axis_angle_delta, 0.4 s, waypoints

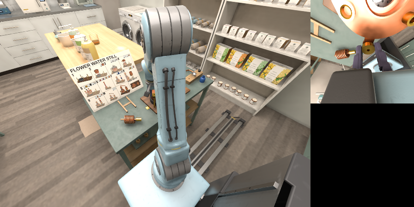R 409 -187 141, 0 0 -100, -68 -73 0, 26. Base. Camera 0 134 643, 51 -43 -75, -65 -76 0

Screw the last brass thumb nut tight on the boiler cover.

position: 0.4 -1.1 -0.1; rotation: 0.00 -0.01 -1.00 50.0; gripper: 0.0
base: 0.0 0.0 0.0
